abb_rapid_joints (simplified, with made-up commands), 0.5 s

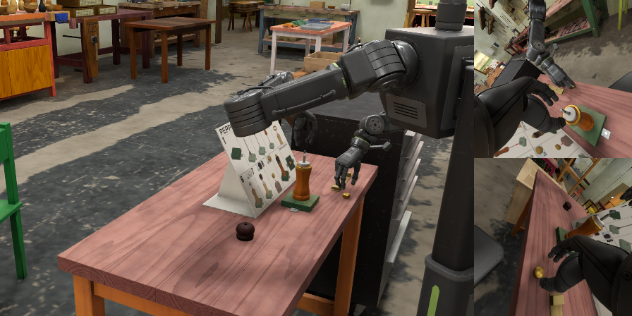R joints 36 42 -75 107 69 -48 -38, 355 -55 52, 0 0 -100, -2 100 0, 39, tips 12 13 104, 20 65 106, 5 65 105, -8 34 55, -18 33 50. L joints 49 56 -63 121 87 -62 -35, 391 118 212, 0 0 -100, -2 100 0, 32, tips 13 -17 105, 20 -62 106, 5 -61 105, -8 -34 55, -18 -33 50. Torso joints 875. Base. Camera -707 1139 690, 77 -54 -34, -57 -82 4
T_ROB_R: MoveAbsJ [36.3,42.1,-74.9,106.9,68.6,-48.3,-38.2], v10, fine, tool0;
T_ROB_R: g_MoveTo 39.4;
T_ROB_R: Set_thumb [12.4,13.3,104.3];
T_ROB_R: Set_index [20.4,65.3,105.6];
T_ROB_R: Set_middle [5.1,65.3,105.4];
T_ROB_R: Set_ring [-7.9,33.6,55.5];
T_ROB_R: Set_little [-18.0,32.7,50.0];
T_ROB_L: MoveAbsJ [49.1,56.1,-62.5,121.1,87.4,-62.5,-34.5], v10, fine, tool0;
T_ROB_L: g_MoveTo 31.8;
T_ROB_L: Set_thumb [12.7,-17.2,104.6];
T_ROB_L: Set_index [20.4,-61.7,105.7];
T_ROB_L: Set_middle [5.1,-61.3,105.1];
T_ROB_L: Set_ring [-8.1,-33.7,55.1];
T_ROB_L: Set_little [-18.2,-33.1,50.4];
Set_torso [874.9];
Set_base [0.0,0.0,0.0];

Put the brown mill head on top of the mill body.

T_ROB_R: MoveAbsJ [36.3,42.1,-74.9,106.8,68.7,-48.3,-38.3], v10, fine, tool0;
T_ROB_R: Set_thumb [11.9,14.0,104.5];
T_ROB_R: Set_index [20.5,65.1,105.2];
T_ROB_R: Set_middle [5.1,65.5,105.4];
T_ROB_R: Set_ring [-7.9,33.6,55.6];
T_ROB_R: Set_little [-17.8,32.7,50.1];
T_ROB_L: MoveAbsJ [39.4,80.8,-57.3,124.7,105.1,-55.4,-58.6], v300, fine, tool0;
T_ROB_L: g_MoveTo 66.8;
T_ROB_L: Set_thumb [12.7,0.7,104.6];
T_ROB_L: Set_index [20.4,-78.9,105.7];
T_ROB_L: Set_middle [5.2,-78.7,105.2];
T_ROB_L: Set_ring [-8.5,-33.9,55.8];
T_ROB_L: Set_little [-18.0,-33.1,50.5];
